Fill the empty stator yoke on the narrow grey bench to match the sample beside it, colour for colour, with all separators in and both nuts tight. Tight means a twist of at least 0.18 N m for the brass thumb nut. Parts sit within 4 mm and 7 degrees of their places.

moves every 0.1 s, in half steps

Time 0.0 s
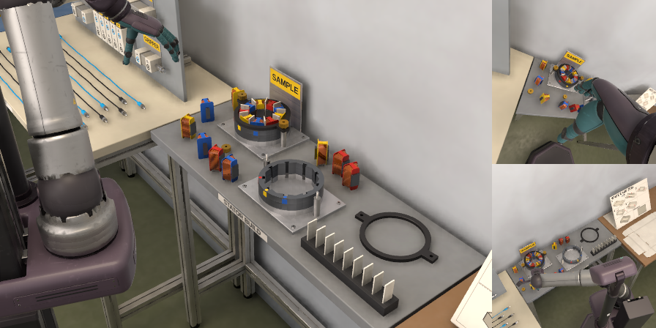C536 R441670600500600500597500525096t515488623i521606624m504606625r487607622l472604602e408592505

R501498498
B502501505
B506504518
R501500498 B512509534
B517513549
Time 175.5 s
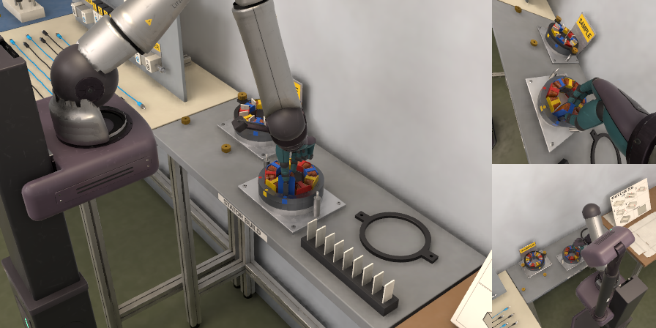C536 R523711534500600500525500597020t516529625i524564625m507564625r490543556l478542551e497576519

R499514499
hold
hold
hold
R499510499
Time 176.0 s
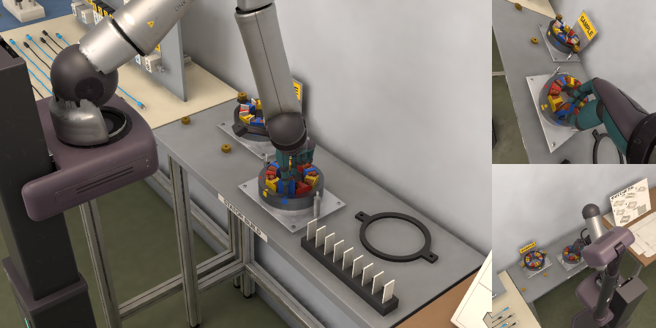C536 R523713534500600500525500597020t516528625i524564625m507564625r490543556l478542551e498578519

R499524499
R499536499
R499536499
R499524499
hold
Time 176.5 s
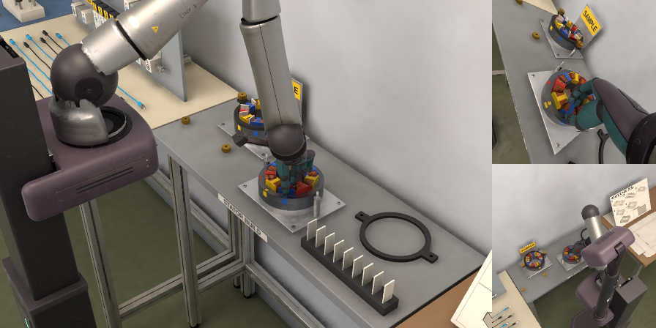C536 R523719534500600500525500597020t516528625i524564625m507563625r490543556l478542551e501583520

hold
R499504501
hold
Rt501521493m499492497
R500506500t501511497i499495498m499496498
Rt500501500i500501500m501500500
Rt500498500i500503500m501502500
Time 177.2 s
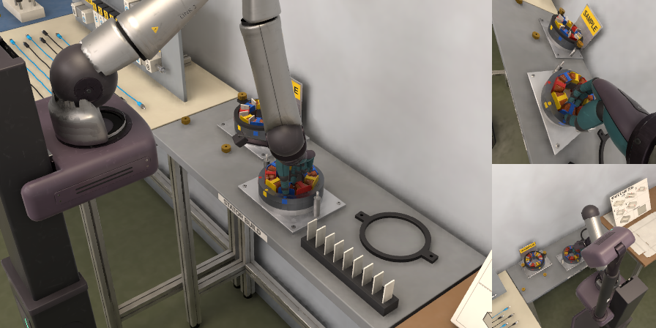C536 R523720534500600500525500597023t516526625i524564625m507564625r490543556l478542551e502584520

Rt500497500i500505500m500505500
Rt500491499i500510500m500511500r500499502l500499502
Rt499489499i500510500m499511500r501497503l500498504
Rt498489499r500499505l500499503
R497500497r500499503l501498503
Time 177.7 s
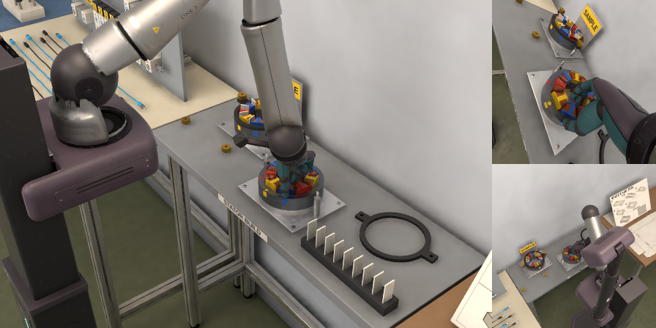C536 R523720534500600500525500597044t516516624i524575625m506576625r490541559l478540554e502584520

Rt499498500r500501505l501498503
Rt500502500r500499505l501499503
R499490499t500504500
R499478499t500503500r500500502l500500502
R499466499r500500501
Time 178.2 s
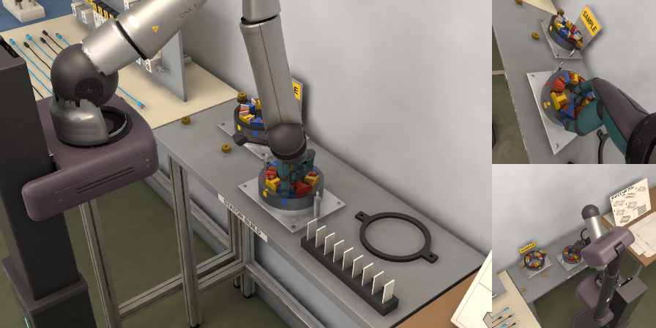C536 R523718534500600501525499597045t515517624i524576625m506576625r490541565l479538559e501583520

R499460499l500500501
R499466499
R499478499
hold
hold
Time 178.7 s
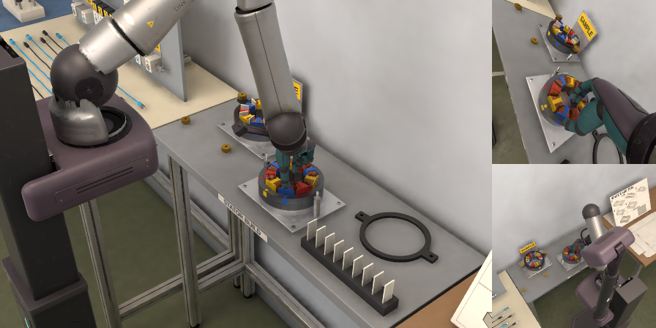C536 R523713534500600500525499597044t515517624i524576625m506576625r490540566l478538559e498578519

hold
R500486494501498501500t500505500i500494500m500495500
R502474489501492501500t500511500i500488500m500489500
R511472467501474501500t500511500i499488500m500489500
R521478441503454500500t500510500m500489500
R531488415504432501500t500507500i500495500m500496500
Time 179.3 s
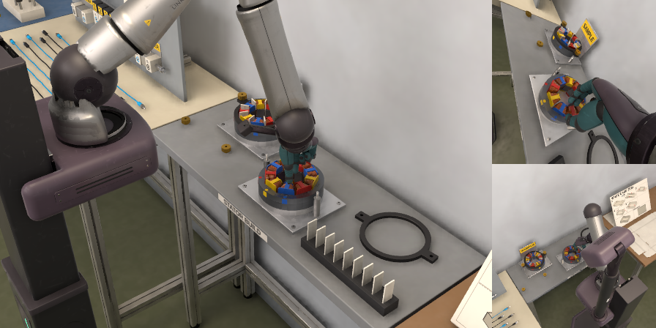C536 R524709531500600501517499599023t515527624i524564625m506566625r490540566l478538559e498576517

R537496396506418503500t500501500m500496500
R538500386506412503500t500502500
R538504386506412503500t500499500m500499500
R532514402506424503500t501506499i499496499m500497499r500500499l501501499
R524528425504442501500t500501500i499499500m500499500r500500501l501501500
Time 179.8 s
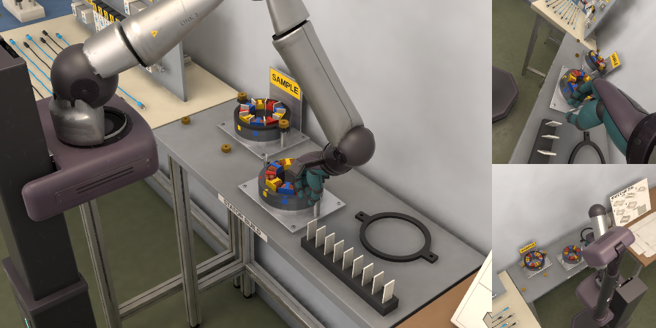C536 R532709510498600505458494591015t515531624i524561625m506561625r490540566l478539559e507588509

R513538455503464500500t501508498i499496499m500496499r500500499l500501499
R505538480t499500500i500501500m500500501r500500501l500500501
R498526493t500506499i500497499m500497499r500500498l500500499
Rt499497502i501503501m500503501r500500501l500500501
Rl500500501
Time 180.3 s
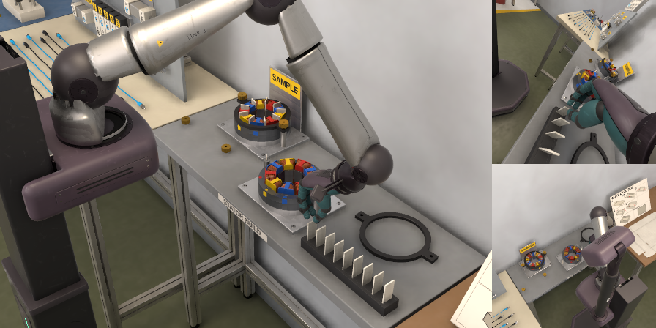C536 R535716502496600506440493579006t515537623i523558625m506558624r490540565l479539558e511597506

R499500501
Ri500501500
hold
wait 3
R497506503
R496512504500502500500
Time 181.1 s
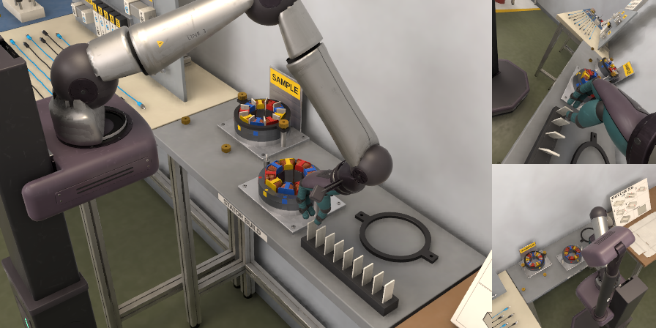C536 R535716502496600506440493580012t515533625i524560625m506561625r490540566l478539560e511597507

R495520506
R497522503
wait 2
R497502500
R497500500
hold
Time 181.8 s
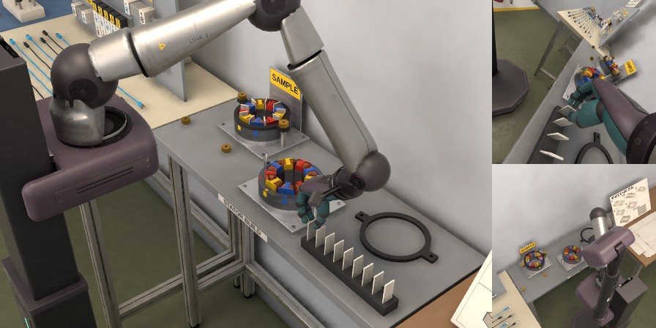C536 R535720503496600506441493580012t515533625i524561625m506561625r490540566l478539560e512600507

hold
Rt500506500i500495500m500495500
hold
Rt500506500i500495500m500495500
Rt500506500i500495500m500495500
Ri500495500m500495500
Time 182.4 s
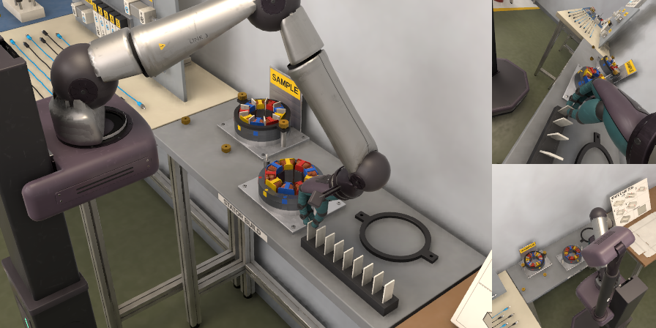C536 R535720503496600506441493580001t515539625i524555626m506555626r490540566l478539560e512600507

Rt501504498i499499499m500499499
Rt501509497i499498499m500498498r500500498l500500499
Rt502513495i498496498m500496497r500500497l501500497
R499490499t501513495i499494498m500495497
R497472500i499493497m499494497r500500497l501501497
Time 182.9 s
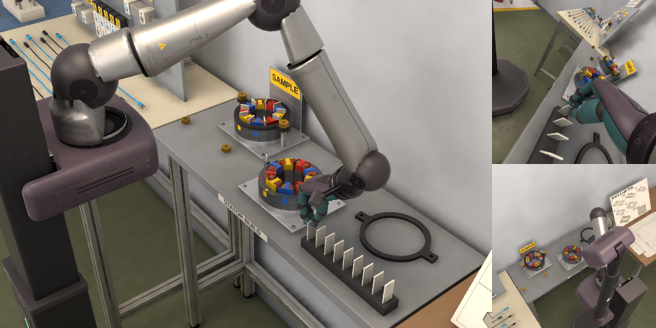C536 R535719503496600506441493580000t515541624i524555626m507555625r490540564l479539557e512600507

R497444500t501512496r500500497l501500498
R497414500r500500497l500500498
R492396512500496500500r500500497l500500498e462422512
R482394532499490501500e455418524
R464416564499480501500i498495498r500501497l500501498
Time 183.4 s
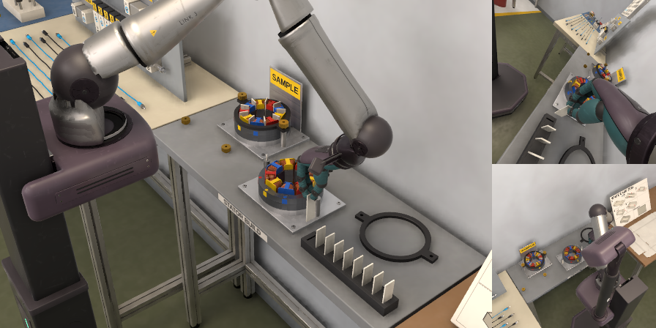C536 R533701506496600505438493578000t515541625i524554625m506555625r490540559l479540554e506586509

R446450599499470501500
R434480624500462500500
R429494633500460500500i499494498r499501498l500501498
R438504614500466500500
R455518577501476501500
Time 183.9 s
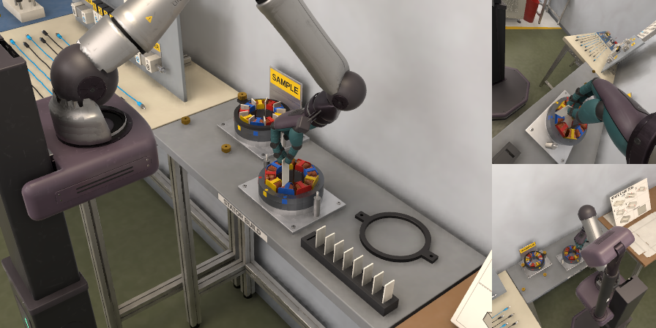C536 R520697531495600504420494560000t515541625i524555625m506555625r490542556l478541551e496578524

R474524541501486501500r500502499
R488518516
R496508504
hold
hold
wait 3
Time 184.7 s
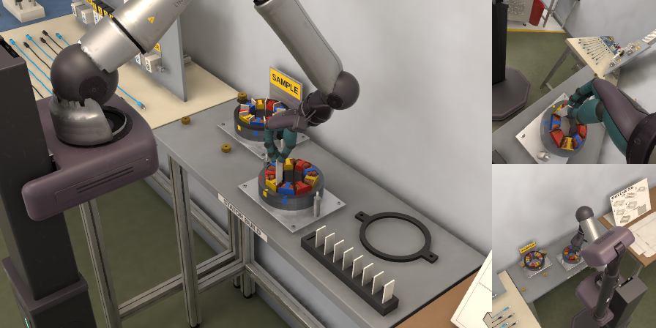C536 R518700535494600504418493556000t515541625i524555625m506555625r490543556l478542551e496580528

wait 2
R500504497500498500500
R503510497500496500500
R503520497
R500526497
R499528499
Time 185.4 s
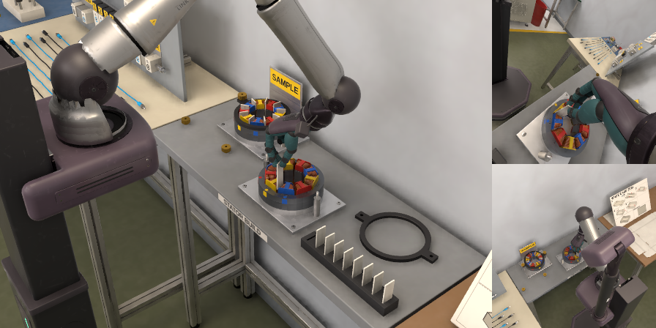C536 R519704534494600504417493555000t515541625i524555625m506555625r490543556l478542551e497582528

R499524499
R499516499
hold
hold
hold
R499510499
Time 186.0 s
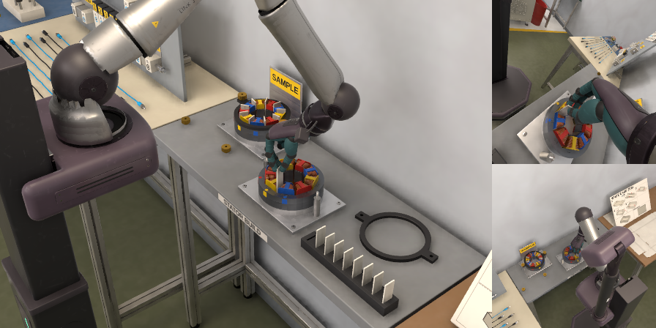C536 R519707534494600504417493555000t515541625i524555625m506555625r490543556l478542551e498585529

R499522499
R500536497
R500542497e520532496
R499542499
R499536499
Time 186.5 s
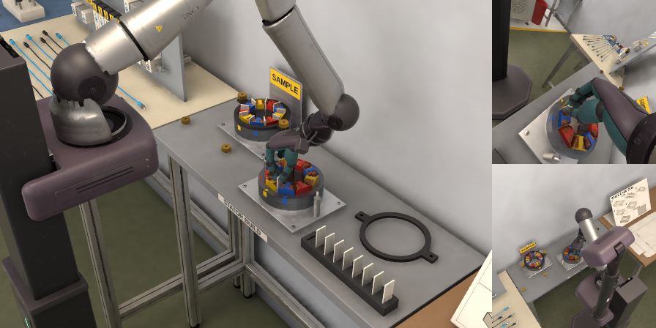C536 R519714534494600504417493555000t515541625i524555625m506555625r490543556l478542551e502590528

R499522499
hold
hold
hold
Rt501506498i499497499m500497499
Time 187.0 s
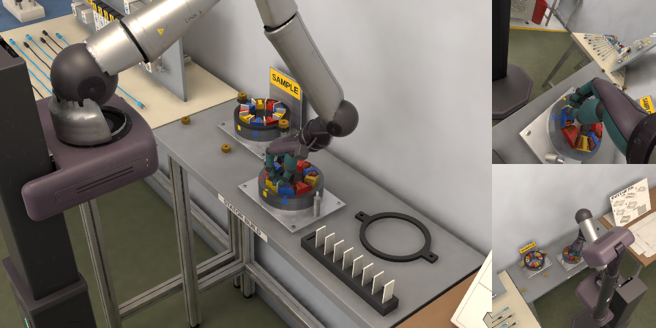C536 R519716534494600504417493555000t515541625i524554625m506555625r490543556l478542551e503592528

Rt500501500i500501500m500499500
Rt500498500i500502500m500502500
Rt500496500i500505500m500504500
Rt500492499i500507500m500507499r500499502l500499501
Rt500491500i500508501m500506500r500496504l501497503
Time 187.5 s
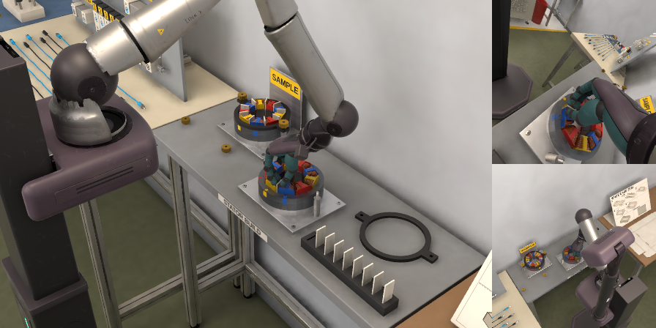C536 R519717534494600504417493555007t515538624i523559625m506560625r490543557l478541551e503592528

Rt500491500i500506500m500503500r500499505l501498505
Rt500491500i500504500m500499500r500499503
R500492497t500491501r500501504l500500502
R500478497t500492502i500498500l500501503
R508462483500504500500t500493502i500497500r500501503l500500504
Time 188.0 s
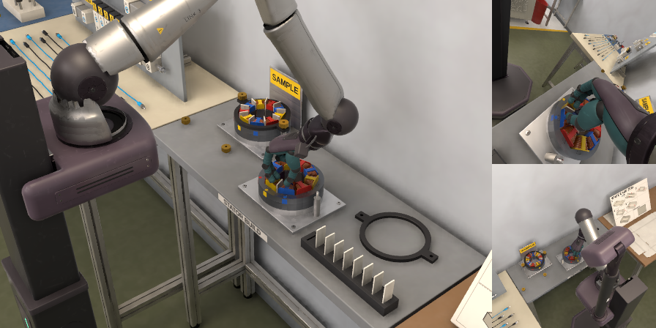C536 R519715534494600504417493555018t515529624i523563625m506560625r490541563l478539557e502591528

R520454459500510500500t500501501i500497500r500500502l500500503
R537458426500518500500t500504500
R551474401500526500500t500505500r500499501
R560488385500532500500r500499501
R564498380500534500500e537522417
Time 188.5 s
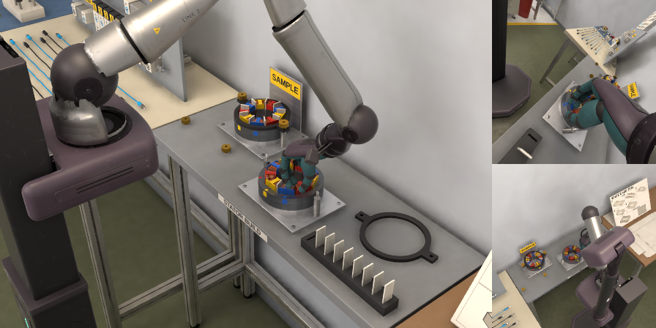C536 R529708517495600505427493568013t515533624i523561625m506560625r490541565l478539559e504588519

R563504382500532500500r500499501
R558512388500530500500
R543526413500524500500
R527544446
R510554477
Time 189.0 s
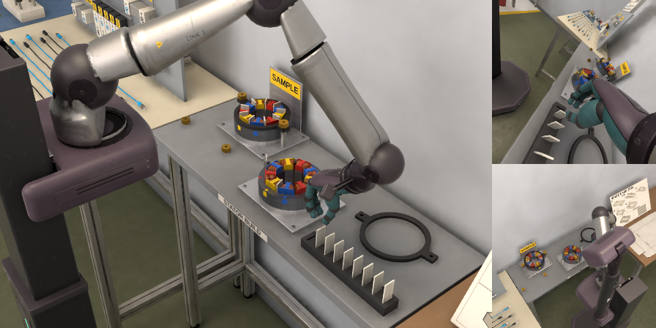C536 R539714498495600506440492580013t515533625i523561625m506560625r490540566l478539559e511597504

R503552494
R497538500
R497520500
hold
hold
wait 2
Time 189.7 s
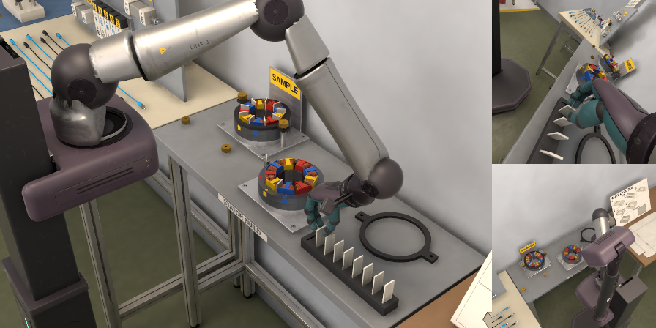C536 R539720497495600506440493580013t515533625i523561625m506560625r490540566l478539559e514603503

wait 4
Rt500505500i500496500m501496500
hold
Rt500505500i500496500m500496500
Rt500505500i500496500m500496500
Rt500505500i500496500m500496500
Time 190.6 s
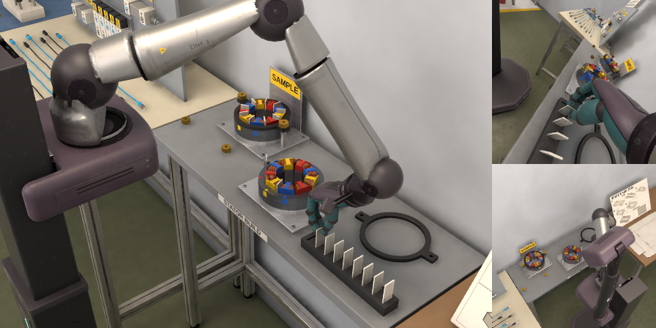C536 R539720497495600506440493580003t515539625i524556625m506556625r490540566l478539559e514603503

Rt500505500i500495500m500495500
Rt500503499i500499500m500499500
Rt501508497i499498499m499498499r500500499l501500499
Rt501512495i499496498m499496497r500500497l501500497
Rt501513495i499495498m499495497
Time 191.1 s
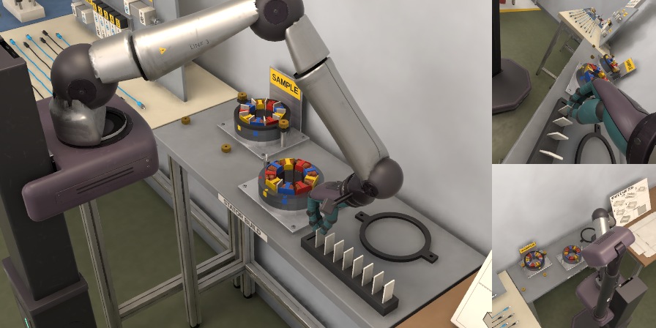C536 R539720497495600506440493580000t515541624i524555626m506554625r490540564l479539557e514603503

Ri499494498m500494497r500500497
Rr500500497l501500498
Rl501501498
Rr500500497l500500498
R497490500r500500497l500500498
R497472500
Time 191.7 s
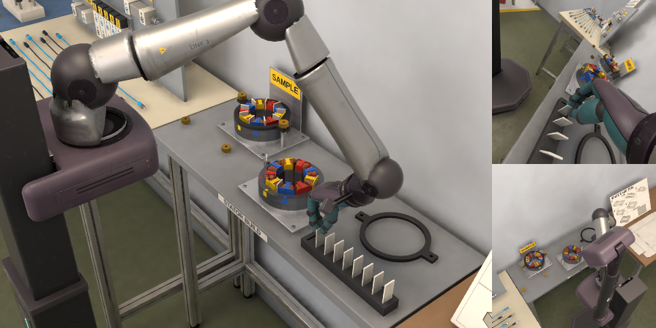C536 R539720497495600506440493580000t515541624i524554626m507554625r490540560l479540554e514603503

R497444500r500501498l500501498
R497416500
R498398511500506500500
R497394533500516500500r499501499l500501499e460414515
R496414567499530499500
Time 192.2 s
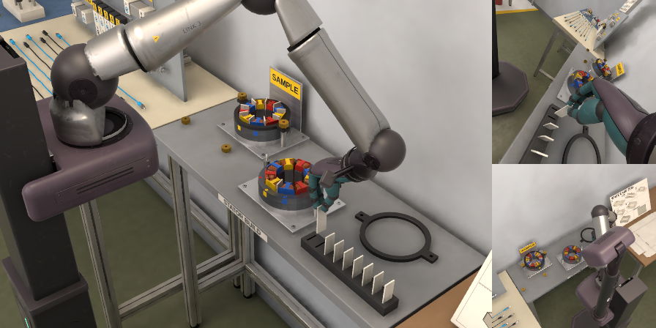C536 R539703499496600506443493582000t515541624i524554626m507554625r490541558l479541552e508590505

R496448609500546500500
R495478638500560500500t501512496r500501499l500501499
R495494652500566500500
R495498652500566500500
R495498646501564499500r500502499
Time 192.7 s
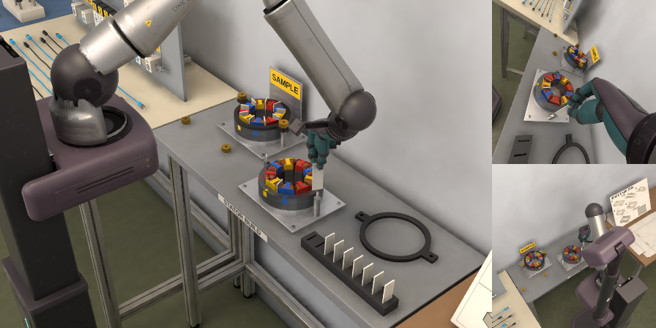C536 R539697527498600506480494598000t515541624i524554626m507554625r490542556l478542551e499578516

R495506619501554499500
R496518582501538499500
R497524543501522499500
hold
R499508504
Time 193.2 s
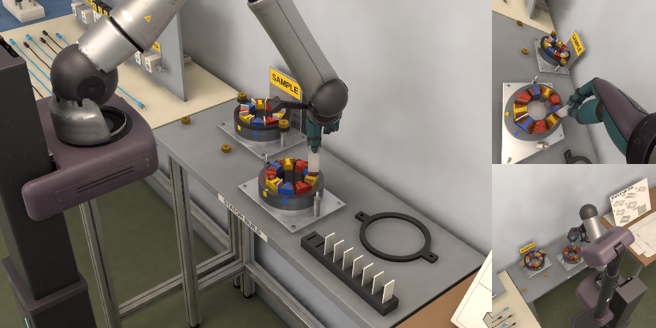C536 R539700544500600507507493600000t515541624i524554626m507554625r490543556l478542551e495576523

hold
hold
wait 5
R498504496501500501500
R500510494503502503500
R500518494
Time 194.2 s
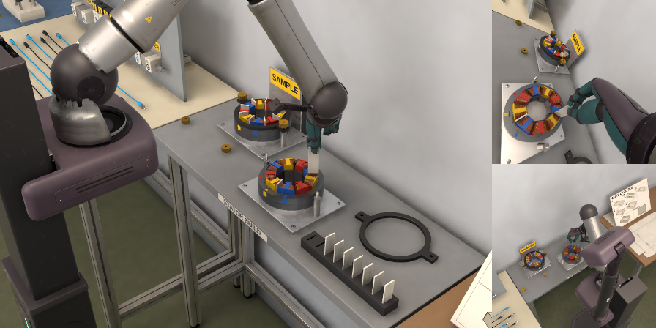C536 R539701544500600508508492599000t515541624i524554626m507554625r490543556l478542551e496577522

R500524497
R499526499500500500500
R500524500
R499516499
R499508499
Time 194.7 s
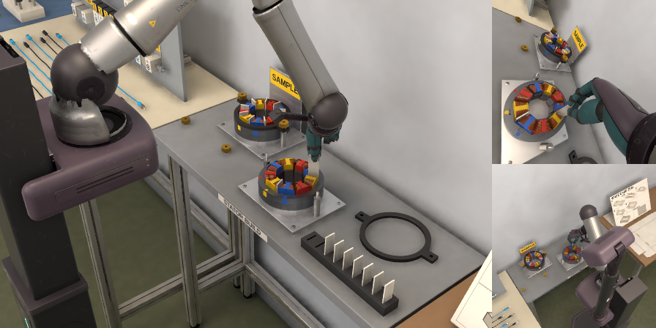C536 R539706544500600508508492599000t515541624i524554626m507554625r490543556l478542551e499581522

hold
hold
hold
R499510499
R499520499t502511496i498493497
R499534499
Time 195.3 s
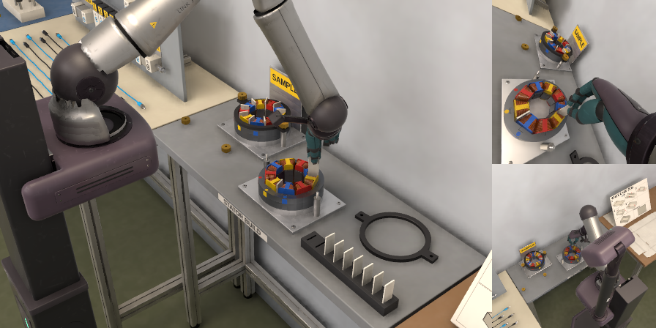C536 R539708544500600508508492599000t515541624i524554625m507554625r490543556l478542551e500582522

R499542499
R499542499
R499536499
R499522499
hold
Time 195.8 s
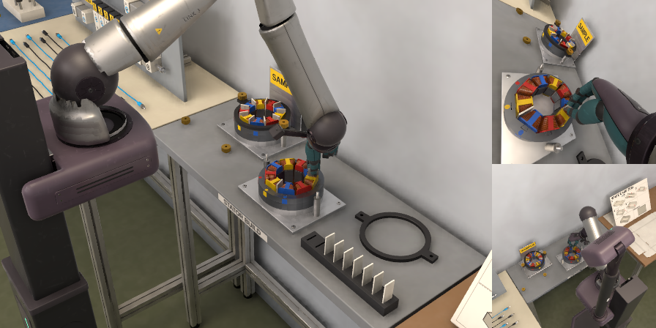C536 R539716544500600508508492599000t515540624i523554625m507554625r490543556l478542551e503588523

hold
hold
Rt501509497i499496498m499496498
Rt500503499i500499499m500499499
Rt500499500i500501500m500501500
